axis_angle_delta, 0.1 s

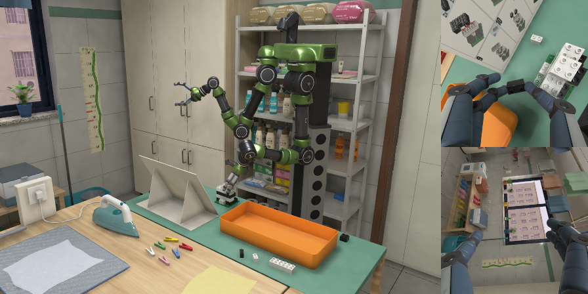R 608 -355 515, 97 -25 0, 0 0 100, 106, tips 0 -63 146, 12 61 147, -12 61 147. L 444 236 119, 51 2 -86, -48 -82 -31, 32, tips 0 25 146, 12 -31 147, -12 -17 148. Base. Camera 895 1832 840, -24 -93 -29, -97 25 0

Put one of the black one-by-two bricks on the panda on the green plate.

right position: 0.0 0.0 0.0; gripper: 10.6; thumb: 0.0 0.0 0.0; index: 0.0 0.0 0.0; middle: 0.0 0.0 0.0
left position: -0.4 -0.9 0.6; rotation: 0.51 -0.22 -0.83 30.7; gripper: 1.7; thumb: 0.0 -1.4 -0.4; index: 0.0 0.0 0.0; middle: 0.0 2.1 -0.9
base: 0.0 0.0 0.0
